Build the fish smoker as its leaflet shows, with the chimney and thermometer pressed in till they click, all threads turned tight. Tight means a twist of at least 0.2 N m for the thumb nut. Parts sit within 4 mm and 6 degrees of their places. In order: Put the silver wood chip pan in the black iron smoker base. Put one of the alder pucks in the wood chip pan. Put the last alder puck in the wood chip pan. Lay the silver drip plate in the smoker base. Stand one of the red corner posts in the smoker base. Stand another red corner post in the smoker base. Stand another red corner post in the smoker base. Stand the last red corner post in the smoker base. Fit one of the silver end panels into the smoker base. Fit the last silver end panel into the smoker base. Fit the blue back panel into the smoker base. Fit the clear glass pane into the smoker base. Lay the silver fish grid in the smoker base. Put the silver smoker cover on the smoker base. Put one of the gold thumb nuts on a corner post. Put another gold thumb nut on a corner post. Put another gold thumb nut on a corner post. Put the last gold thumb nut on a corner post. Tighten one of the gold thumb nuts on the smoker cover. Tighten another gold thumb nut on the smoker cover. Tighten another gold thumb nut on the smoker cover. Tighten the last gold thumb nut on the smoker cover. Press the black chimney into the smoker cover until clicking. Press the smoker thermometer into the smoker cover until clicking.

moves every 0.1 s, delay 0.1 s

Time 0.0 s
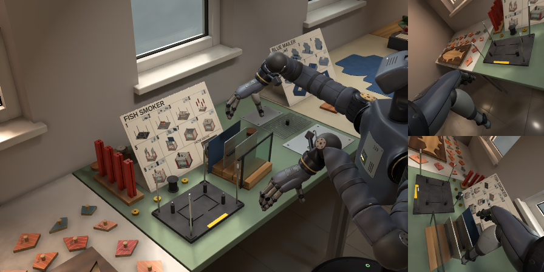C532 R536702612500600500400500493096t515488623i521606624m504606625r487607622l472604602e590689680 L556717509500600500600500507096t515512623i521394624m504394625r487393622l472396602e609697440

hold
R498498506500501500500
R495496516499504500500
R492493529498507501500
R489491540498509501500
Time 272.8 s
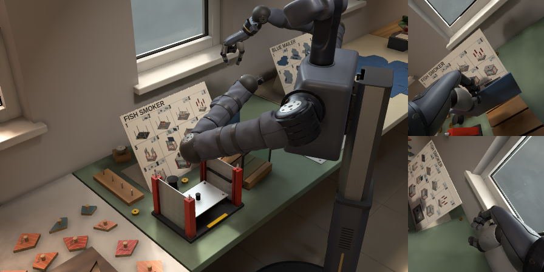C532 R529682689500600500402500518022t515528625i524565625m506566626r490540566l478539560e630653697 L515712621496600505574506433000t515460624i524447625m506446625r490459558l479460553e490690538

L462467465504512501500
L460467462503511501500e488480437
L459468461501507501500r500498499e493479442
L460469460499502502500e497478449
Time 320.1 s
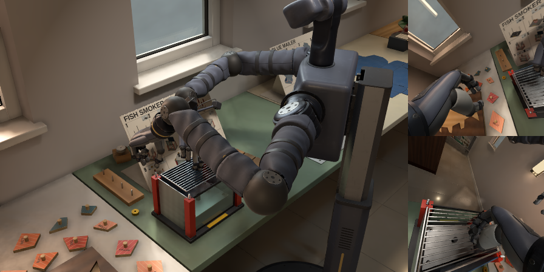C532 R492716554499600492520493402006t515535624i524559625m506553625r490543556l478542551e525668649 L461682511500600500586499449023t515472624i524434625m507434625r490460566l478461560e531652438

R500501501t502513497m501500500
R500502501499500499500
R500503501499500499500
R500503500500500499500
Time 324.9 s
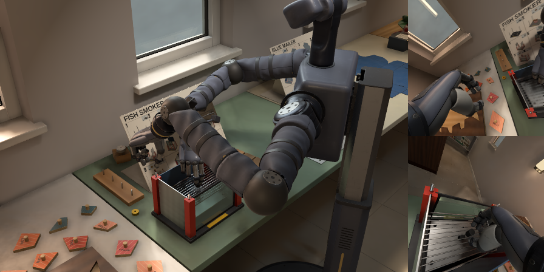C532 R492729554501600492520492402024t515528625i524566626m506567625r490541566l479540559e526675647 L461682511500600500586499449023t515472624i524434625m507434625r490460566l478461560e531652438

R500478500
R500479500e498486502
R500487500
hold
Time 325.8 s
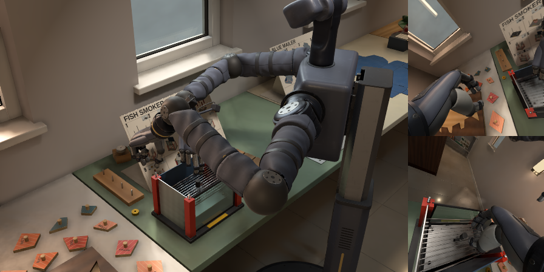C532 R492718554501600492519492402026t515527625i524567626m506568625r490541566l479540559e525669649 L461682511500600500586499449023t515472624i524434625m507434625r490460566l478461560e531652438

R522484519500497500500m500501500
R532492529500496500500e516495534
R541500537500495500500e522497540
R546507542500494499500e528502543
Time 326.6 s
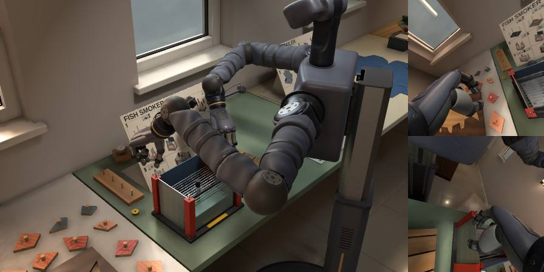C532 R521716581502600493532492405035t515522625i524572626m506572625r490541566l479540559e543668677 L461682511500600500586500449023t515472624i524434625m507434625r490460566l478461560e531652438

R544525544501495497500e547507532
R542527544501496497500e549505528
R541528544502496496500
R541528544502496496500
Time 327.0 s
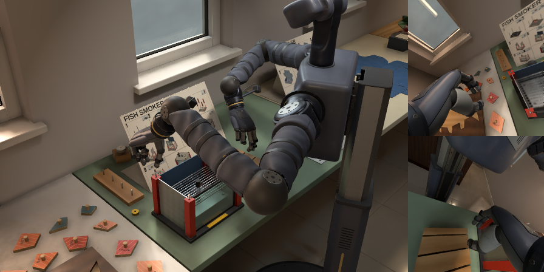C532 R540727600505600494538492408035t515522625i524572626m506572625r490541566l479540559e564671692 L461682511500600500586500449023t515472624i524434625m507434625r490460566l478461560e531652438

R541528543502497497500
R542527543502498497500
R544526542503497496500
R546524541503497496500
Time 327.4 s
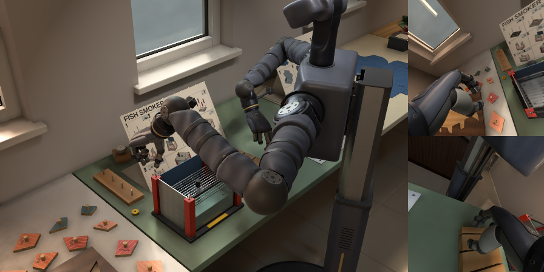C532 R558739619510599496541493409035t515522625i524572626m506572625r490541566l479540559e588672700 L461682511500600500586499449023t515472624i524434625m507434625r490460566l478461560e531652438

R547521540502498498500
R550516538502498498500
R553512536503498498500
R556508533503498499500
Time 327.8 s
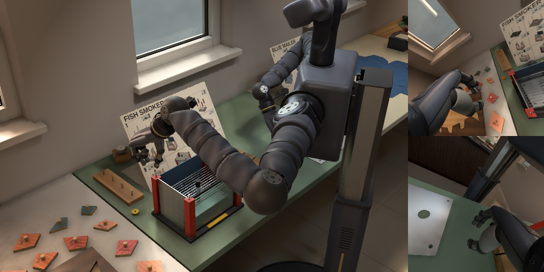C532 R579748637514599500544494410035t515522625i524572626m506572625r490541566l479540559e612666701 L461682511500600500586499449023t515472624i524434625m507434625r490460566l478461560e531652438

R557505531503498500500
R555502528e551471481
R551499525502499500500
R542498520502499501500
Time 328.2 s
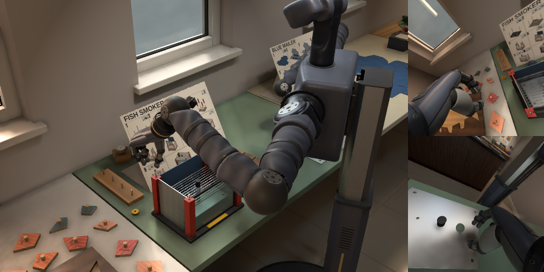C532 R604750651514599503546497411035t515522625i524572626m506572625r490541566l479540559e636654695 L461682511500600500586499449023t515472624i524434625m507434625r490460566l478461560e531652438

R535498516502499500500
R525499512501499500500
R516500508501499500500
R508500504
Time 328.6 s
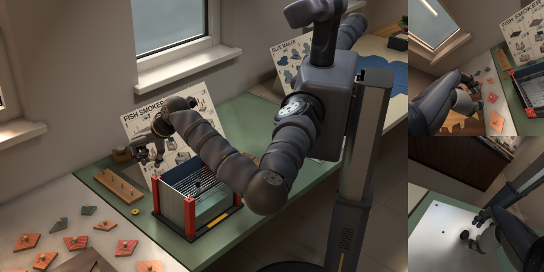C532 R619750658512599506547499412035t515522625i524572626m506572625r490541566l479540559e648644687 L461682511500600500586500449023t515472624i524434625m507434625r490460566l478461560e531652438

hold
hold
hold
hold
R498507502t500503499i500497499m500499499
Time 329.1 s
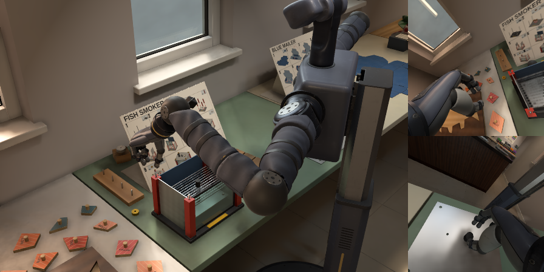C532 R621750660512599506548500412035t515522625i524572626m506572625r490541566l479540559e649643686 L461682511500600500586499449023t515472624i524434625m507434625r490460566l478461560e531652438

R497514503t501508499i500494499m500496499r500500499l500500499
R497517502t500503500i500497500m500499500r500499500l500499500
R499516501t500506499i500497500m500498500r500500499l500500499
R500515500t499498500i500501500r500500501l500500501
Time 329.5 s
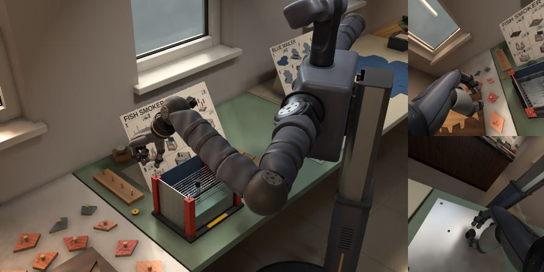C532 R620755660513599506548500412027t516527624i524568625m506570625r490540566l479539559e645646689 L461682511500600500586500449023t515472624i524434625m507434625r490460566l478461560e531652438

R500513499m500499500
R500508499
hold
hold
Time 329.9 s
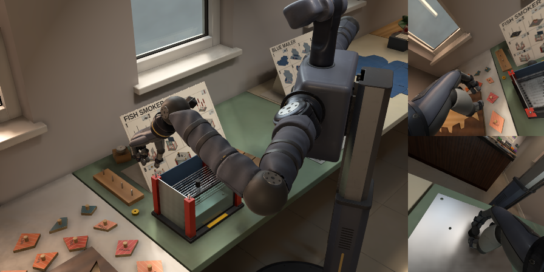C532 R620760660513599506548500412028t515526624i524569625m506569625r490540566l478539560e641649692 L461682511500600500586500449023t515472624i524434625m507434625r490460566l478461560e531652438

hold
Rt500503500i500496500m500496500
hold
Rt500503500i500495500m500496500
Rt500503500i500495500m500496500
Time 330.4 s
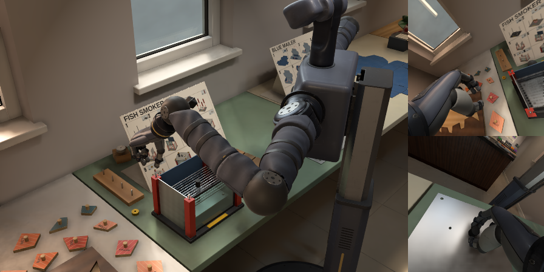C532 R620760660513599506548500412023t515528624i524565625m506566625r490540567l478539560e641649692 L461682511500600500586499449023t515472624i524434625m507434625r490460566l478461560e531652438

Ri500495500m500496500
Rt500503500i500497500m500496500
Rt500498500i500500499m500496500
Rm500498500
Rt501508498i499494498m500497498r500500499l501500499
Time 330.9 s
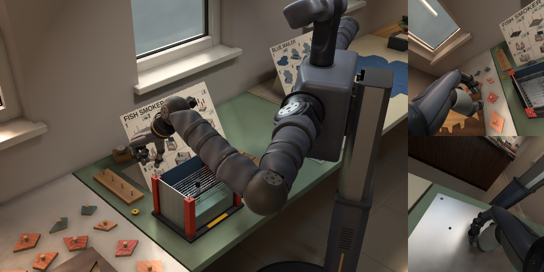C532 R620760660513599506548500412018t515529624i524563626m506561625r490540567l478539560e642649692 L461682511500600500586500449023t515472624i524434625m507434625r490460566l478461560e531652438

Rt502518496i498490498m499493497r500500497l501500497
Rt502518495i498489498m499492497
Rt501515495i498491497m499493497r500500497
Rt502516495i498490497m500493497r500500497l501500498
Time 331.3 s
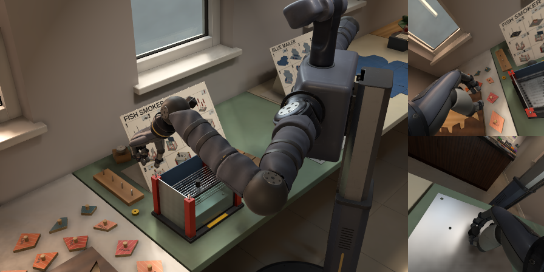C532 R620760660513599506548500412015t515531624i524562626m506560625r490540564l479539557e642649692 L461682511500600500586500449023t515472624i524434625m507434625r490460566l478461560e531652438

Ri498489497l501500498
Rr500500497l500500498
Rr500500497l500500498
hold
R500495501t501517495r500501497l500501498
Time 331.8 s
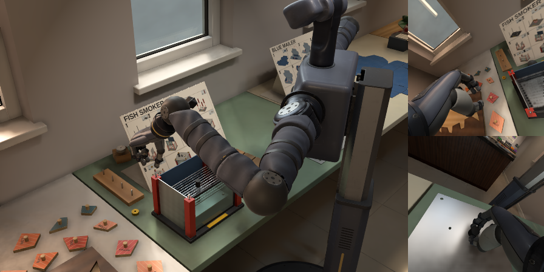C532 R620760660513599506548499412015t515531624i523561626m506560625r490540560l479539554e642649692 L461682511500600500586500449023t515472624i524434625m507434625r490460566l478461560e531652438

R500484501e514492491
R498476499t502518494i499489496l500501498e519490487
R494473497500501500500t502520493i498487495m500492496r500501498
R484476494500502500500t503522492i498486495m500491496l500501499
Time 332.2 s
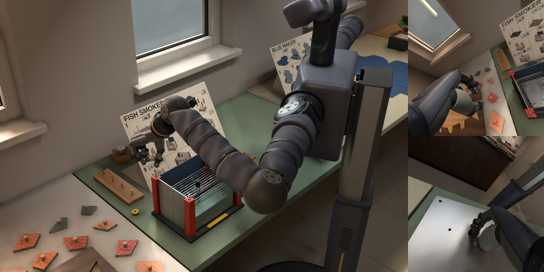C532 R620754661512599506548500412015t514531624i524561626m506560625r490541558l479540552e646647689 L461682511500600500586499449023t515472624i524434625m507434625r490460566l478461560e531652438

R471481490500503500500r499501499
R460486487500504501500r499502499
R454490485499504501500i497487495
R452492483499504501500
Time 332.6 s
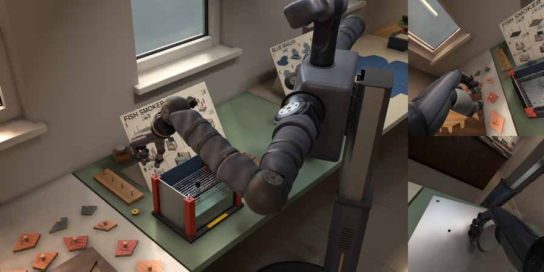C532 R608746657512599506544500410014t514531624i525561626m507560625r490542556l478541551e645648690 L461682511500600500586500449023t515472624i524434625m507434625r490460566l478461560e531652438

R452493481499504502500
R453492479499503502500
R454491477499503502500
R456490475
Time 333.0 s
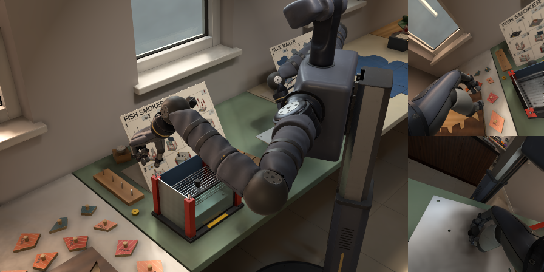C532 R587744648510599504539500408014t514531624i524561626m507560625r490543556l478541551e630657697 L461682511500600500586500449023t515472624i524434625m507434625r490460566l478461560e531652438

R457487474499501501500
R460484472499501501500e452512506
R463481470499500501500t505522492
R466477468499499501500
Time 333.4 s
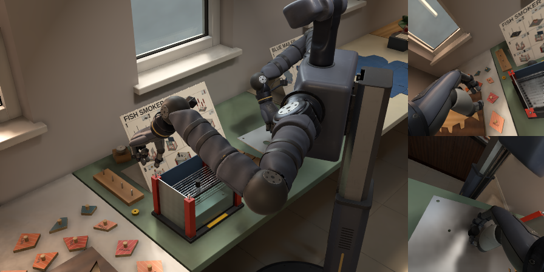C532 R569739637509600503537499407014t514531624i524561626m507560625r490543556l478541551e610664702 L461682511500600500586499449023t515472624i524434625m507434625r490460566l478461560e531652438

R468475466499499501500
R470474465499498501500
R473473464499497501500i497486494m499492496e449499492
R475472464499497500500e449495489
